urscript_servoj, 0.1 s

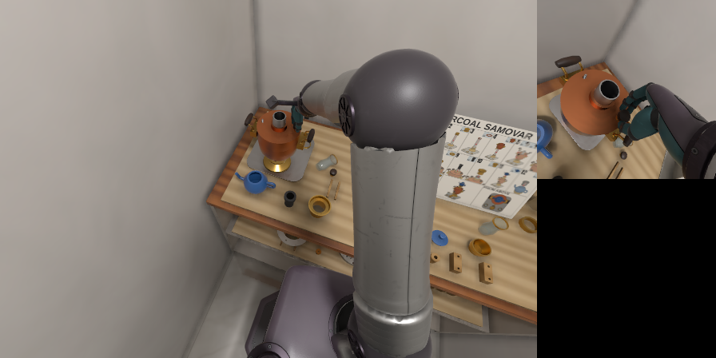R joints -39 36 -12 95 6 14 4, 568 289 256, -1 0 -100, 93 36 -1, 19, tips 14 30 124, 24 63 126, 6 64 125, -10 41 62, -21 40 55. Torso joints 748. Base. Camera 5 179 857, 48 18 -86, 35 -94 0
servoj([-0.6763, 0.6211, -0.2147, 1.6579, 0.1120, 0.2408, 0.0784])
rq_move(204)
set_thumb([0.014, 0.030, 0.124])
set_index([0.024, 0.063, 0.126])
set_middle([0.006, 0.064, 0.125])
set_ring([-0.010, 0.041, 0.062])
set_little([-0.021, 0.040, 0.055])
set_torso([0.748])
set_base([0.000, 0.000, 0.0000])

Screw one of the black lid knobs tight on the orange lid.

servoj([-1.0713, 0.7408, -0.6529, 1.6057, 0.0428, 0.3968, 0.6870])
rq_move(243)
set_thumb([0.018, 0.050, 0.117])
set_index([0.022, 0.051, 0.122])
set_middle([0.005, 0.054, 0.121])
set_ring([-0.010, 0.041, 0.059])
set_little([-0.021, 0.040, 0.053])
set_base([0.000, 0.000, 0.0002])
